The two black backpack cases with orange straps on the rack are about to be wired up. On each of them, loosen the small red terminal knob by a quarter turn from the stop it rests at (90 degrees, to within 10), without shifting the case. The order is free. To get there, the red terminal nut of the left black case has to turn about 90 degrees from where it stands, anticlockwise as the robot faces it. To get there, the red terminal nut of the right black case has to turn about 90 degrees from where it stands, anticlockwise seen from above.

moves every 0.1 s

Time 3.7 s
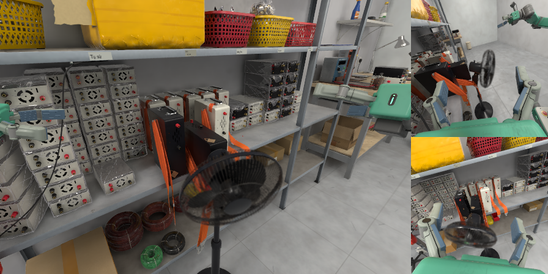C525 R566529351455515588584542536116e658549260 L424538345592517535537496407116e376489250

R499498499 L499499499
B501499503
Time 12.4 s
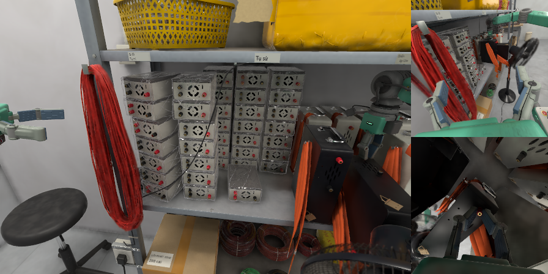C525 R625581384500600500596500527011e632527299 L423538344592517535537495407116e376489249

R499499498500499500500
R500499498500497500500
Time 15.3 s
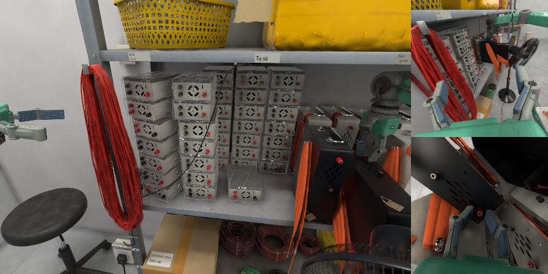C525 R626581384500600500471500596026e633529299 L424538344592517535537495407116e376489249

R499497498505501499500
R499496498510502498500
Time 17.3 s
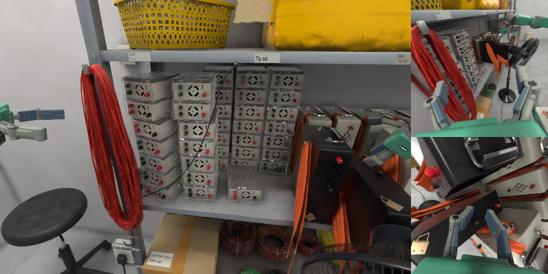C525 R610569362501579562577460550026e657548261 L423538345592517535536495407116e376489249

R484492482505519520500
R483493483505518521500
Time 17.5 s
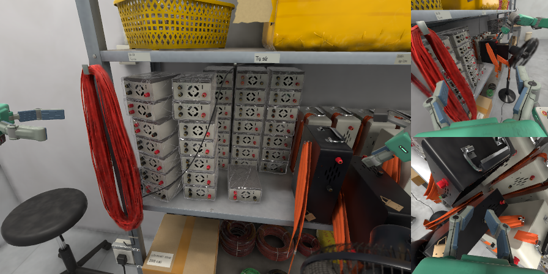C525 R607568358498576565588471537026e658550259 L423538345592517535536495407116e376489249

R483493484505517522500
R483494485504517523500
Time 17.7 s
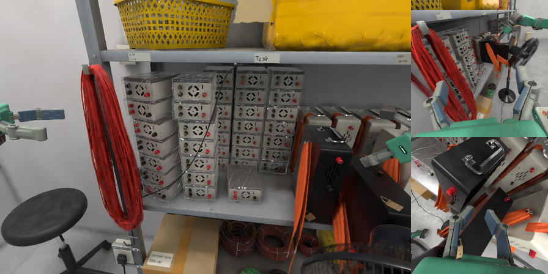C525 R603567355495573568596484524026e658552256 L423538345592517535536495407116e376489249

R483494487503516524500
R483495489502515524500e501503493
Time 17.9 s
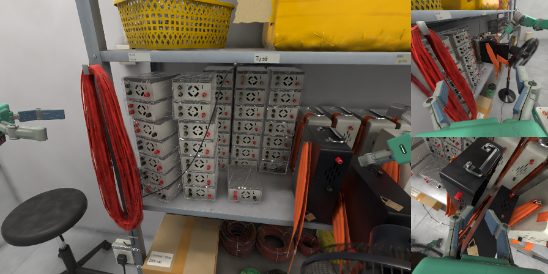C525 R600566352491570571599500512026e659554255 L423538345592517535536495407116e376489250

R483495490502515524500
R483495491501515524500
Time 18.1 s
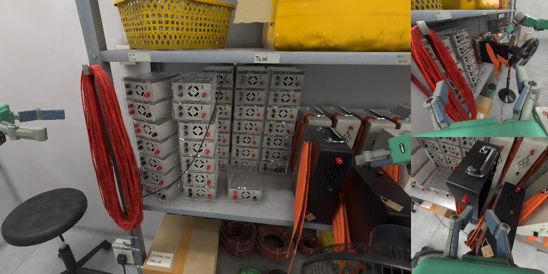C525 R596565351487567573599517501026e659555253 L423538345592517535536495407116e376489250

R482495493501514523500
R483497496500513521500
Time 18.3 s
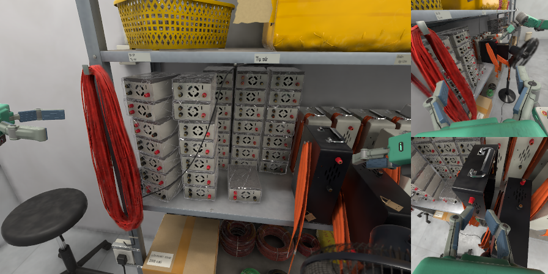C525 R593565349484564575594533492026e659556252 L423538345592517535536495407116e376489250

R485499500499510517500
R488499503499507512500
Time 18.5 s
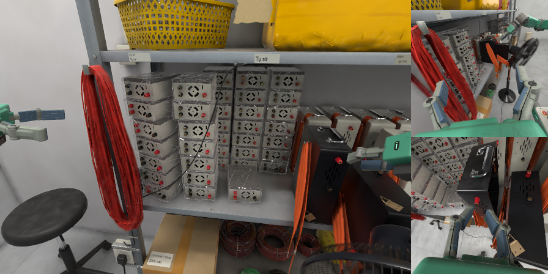C525 R590565349482562576588545484026e659556253 L423538345592517535537495407116e376489250

hold
R497498499500501502500
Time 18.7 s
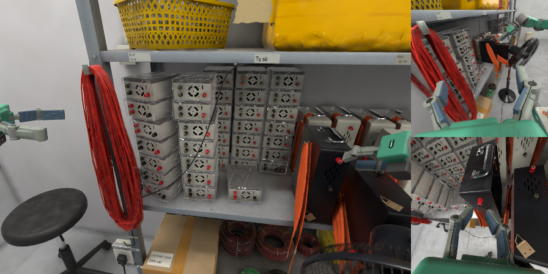C525 R588565350481562576585549481026e659555254 L423538345592517535537495407116e376489250

hold
hold
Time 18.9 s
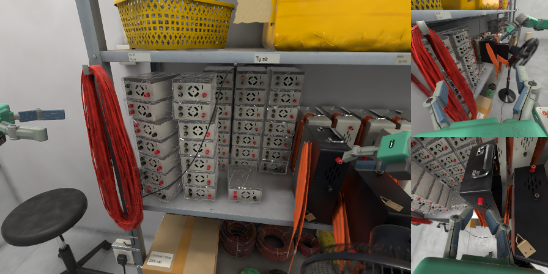C525 R588565350481561577584550481026e659555254 L423538345592517535537495407116e376489250

hold
R498503505
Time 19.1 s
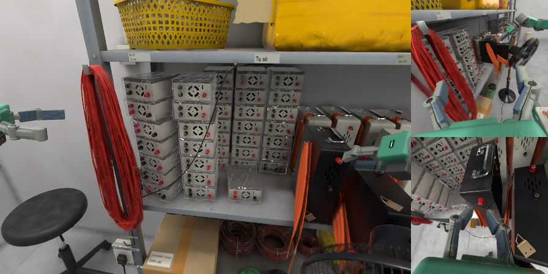C525 R588565350481561577584550481026e659555254 L423538345592517535537495407116e376489250

R497508511
R496510513
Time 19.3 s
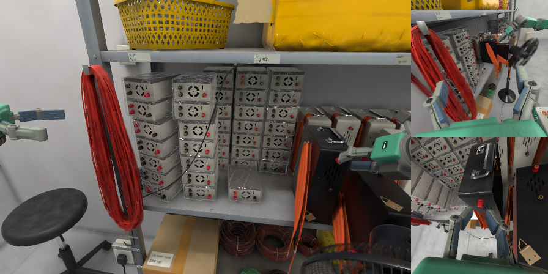C525 R587567353481561577584550481026e659553256 L423538345592517535537495407116e376489250

R496509512
R497507509
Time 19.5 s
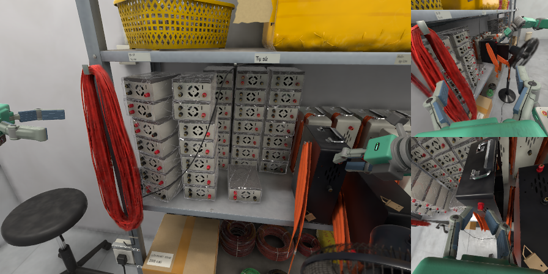C525 R587570356481562576585550481026e658552257 L423538345592518535537495407116e376489250

R498504506
R499501502
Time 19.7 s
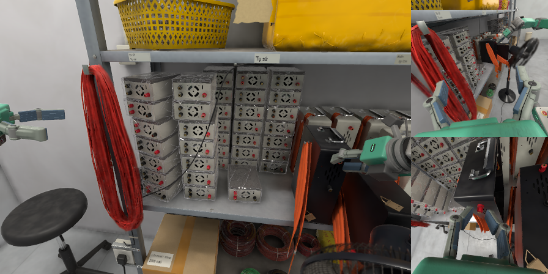C525 R586571357481561577585550481026e658551258 L424538345592518535537495407116e376489250

R499499500
hold
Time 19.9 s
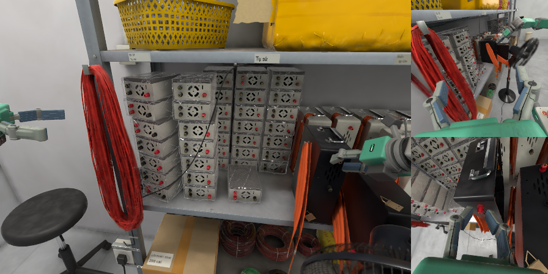C525 R587571357481561577585550481026e658551259 L424538345592517535537495407116e376489250

R499498499500499500474
hold
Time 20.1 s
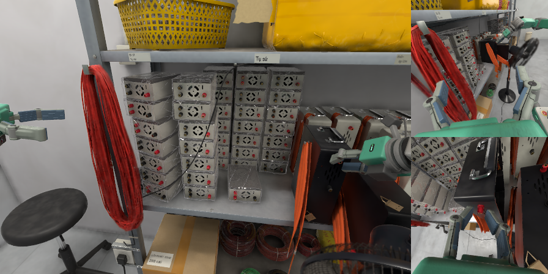C525 R586571357480562576585550482026e658551259 L424538345592517535537495407116e376489250

hold
hold
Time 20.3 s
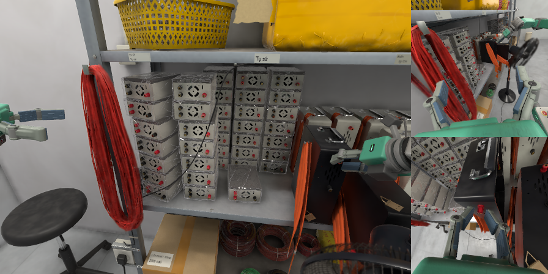C525 R586571357480562576585550482015e658551259 L423538345592517535537495407116e376489250

hold
hold
